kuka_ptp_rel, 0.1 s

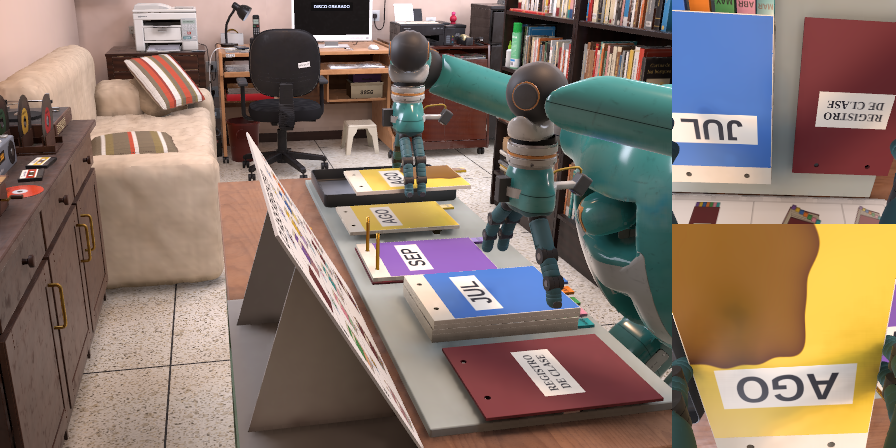R joints 120 75 -64 113 109 -101 -13, 455 -190 112, 0 0 -100, 15 99 0, 126, tips 0 -81 142, 12 81 142, -12 82 142. L joints 129 86 -80 110 -69 97 138, 469 264 112, 0 1 -100, 10 99 1, 126, tips 0 92 135, 12 -90 136, -12 -90 136. Torso joints 358. Base. Camera 932 1011 488, -26 -90 -34, -96 27 0

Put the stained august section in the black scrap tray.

R: PTP_REL {A1 -0.75, A2 3.97, A3 -0.69, A4 0.78, A5 0.14, A6 0.77, A7 -3.43}
